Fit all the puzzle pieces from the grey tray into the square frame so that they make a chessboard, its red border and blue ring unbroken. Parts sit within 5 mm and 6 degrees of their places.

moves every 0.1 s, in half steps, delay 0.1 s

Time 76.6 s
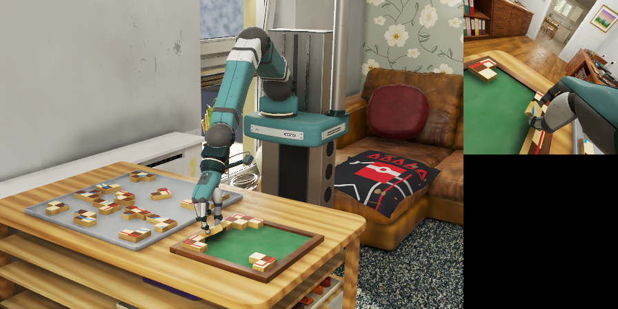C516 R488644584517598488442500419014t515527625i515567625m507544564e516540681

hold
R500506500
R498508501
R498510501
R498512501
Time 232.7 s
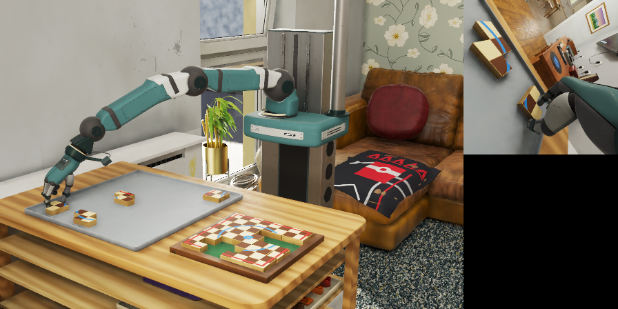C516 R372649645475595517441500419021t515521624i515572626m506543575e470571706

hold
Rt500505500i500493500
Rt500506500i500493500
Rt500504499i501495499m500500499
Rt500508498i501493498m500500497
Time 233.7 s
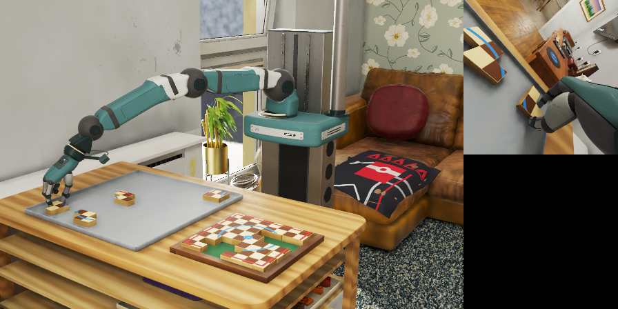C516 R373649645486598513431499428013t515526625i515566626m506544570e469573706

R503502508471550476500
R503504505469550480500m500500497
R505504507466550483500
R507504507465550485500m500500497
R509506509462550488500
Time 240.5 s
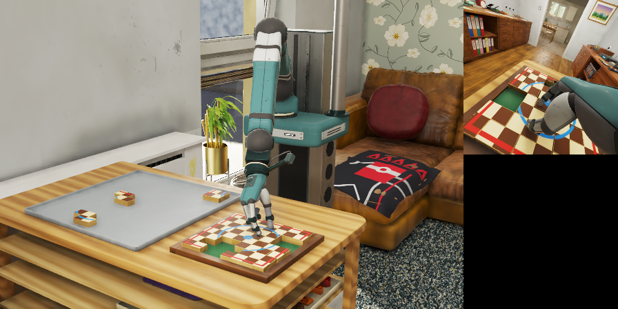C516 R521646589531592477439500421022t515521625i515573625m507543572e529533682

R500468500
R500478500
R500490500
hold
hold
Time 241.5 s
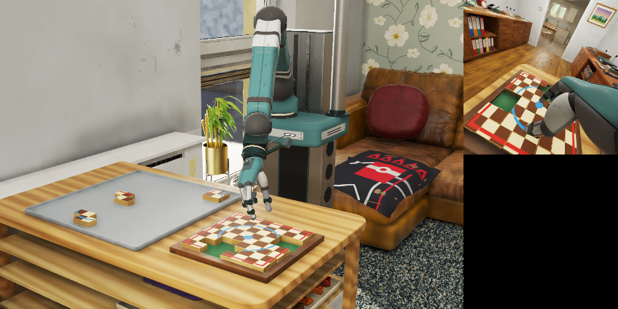C516 R518635595528593479440500420038t515510625i515584626m507543574e529525688

R452486612510494515500
R451492614510494515500
R451498614512496514500
R449502615512496514500
R448508617510496515500
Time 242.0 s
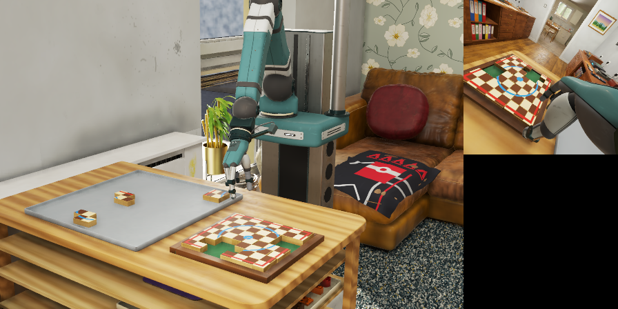C516 R506632624517598488444499417043t515507625i515587625m507543574e526512703

R448512617512496516500
R449518615512498514500
R449522615510500515500
R450532609510500515500
R455542598509500513500
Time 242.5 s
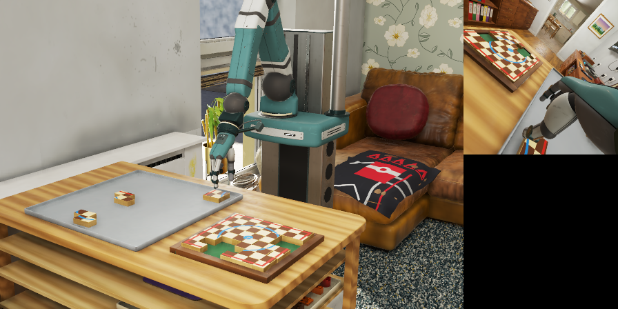C516 R493636653504600496445499416043t515507625i515587625m507543574e523506715

R467546570507502510500
R478542542
R488528518504500502500
hold
R497504502
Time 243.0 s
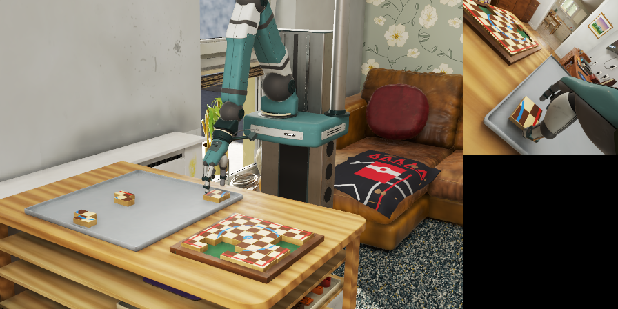C516 R487645666499600501445500416043t515507625i515587625m507543574e516509714

hold
hold
hold
R500510500
R500520500
R500530500
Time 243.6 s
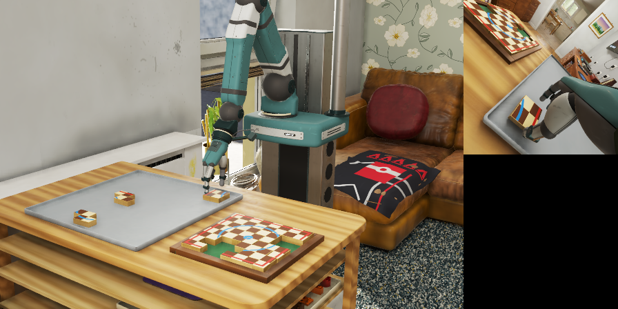C516 R487645666499600501445500417043t515507625i515587625m507543574e516510713

R500530500
R500522500
hold
hold
hold
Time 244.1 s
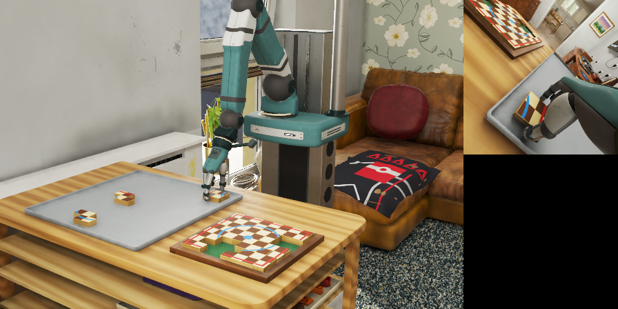C516 R487650666499600501445500416043t515507625i515587625m507543574e512513709

Rt500503500i500495500
hold
Rt500503500i500495500
Rt500503500i500495500
Ri500495500
Rt500501500i500498500
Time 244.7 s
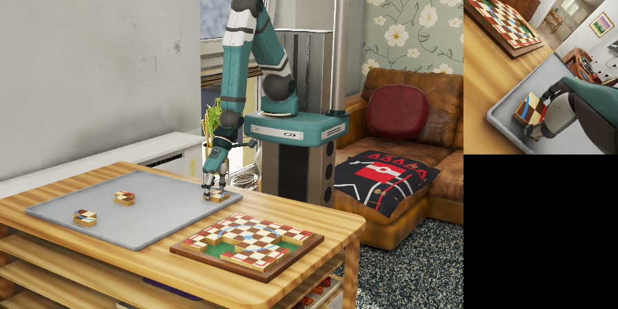C516 R487650666499600501445500416038t515509625i515581626m507543574e513513709

Rt500505500i501495500m500500497
hold
R500490500t500507499i500494499m500500497
R500470500i500494499m500500497
R500442500499502498500i500493499m500500497
R502418499499504496500m500500497
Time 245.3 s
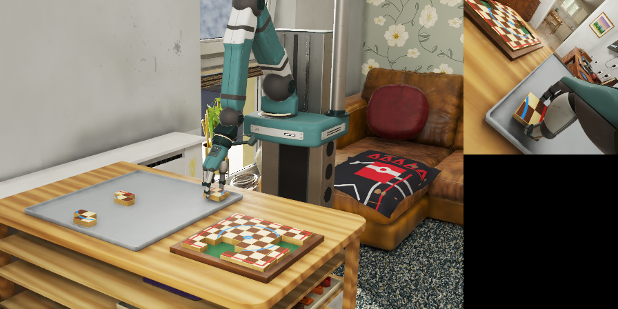C516 R487647666499600501445500416037t515510624i515580625m507543570e514511711

R505422494500520483500
R514448482504544460500m500500497
R520476473506562447500
R524488468509572444500
R525494470513574449500m500501498
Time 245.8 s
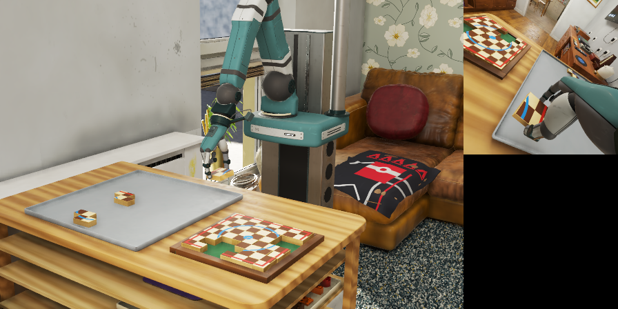C516 R490632663522597500426517434037t515510624i515580625m507543566e523503724

R528498470518576453500
R531502471522578458500
R532502470526580464500
R535504470531582471500
R537504469535582477500
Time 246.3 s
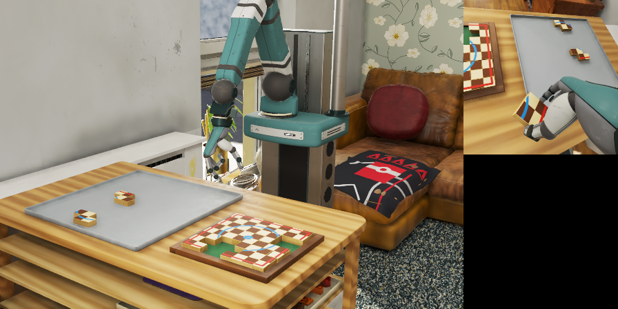C516 R499630655555583486416555498037t515510624i515580625m507544564e523506717

R540504469538582485500
R540504469543580492500
R540504467547578501500
R541506464549576510500
R542508463550574519500
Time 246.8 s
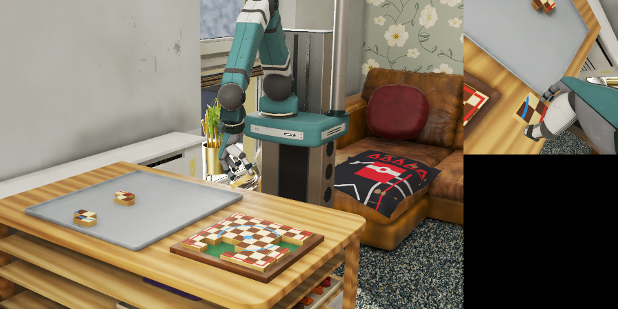C516 R509631646550584476448550569037t515510624i515580625m507544564e524513703

R543512464553570526500
R537528466549562531500
R532550470542552532500
R519568479527534525500
R507578490514516512500
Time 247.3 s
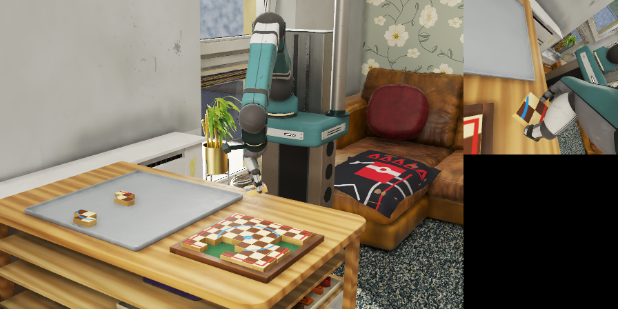C516 R519636638518598495493506600037t515510624i515580625m507544564e529532683

R499570498
R497554502
R498532501
R498516501
hold
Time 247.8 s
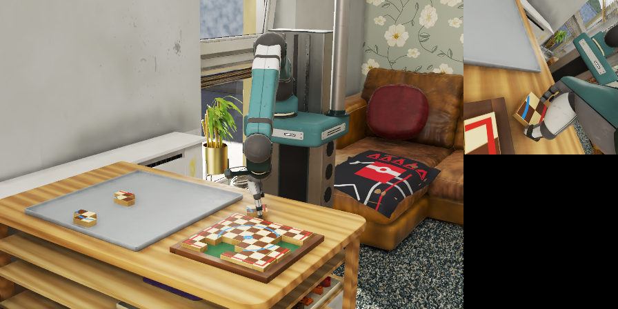C516 R520651637513599500500500600037t515510624i515580625m507544564e529544676

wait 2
Rt501503500i501497500
Rt501500500i501500500
Rt500498500i500502500
Rt500496500i500504500
Rt500496500i500504500
Rt500498500i500505500m500500502
Ri500503500m500499505
Rt500501500m500500506
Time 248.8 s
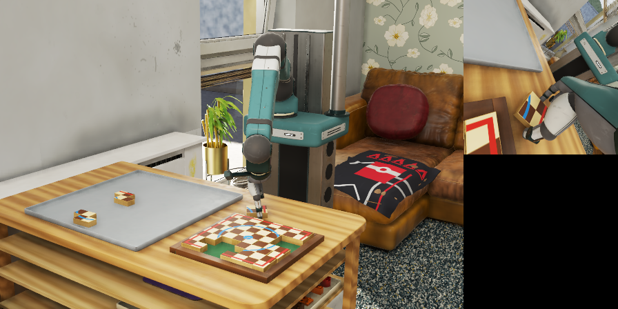C516 R520652637513599500500500600044t515505624i515585625m507544565e528544676

R500490500m500500506
R500470500m500500505
R500444500
R500422503498496497500
R500424503486482488500
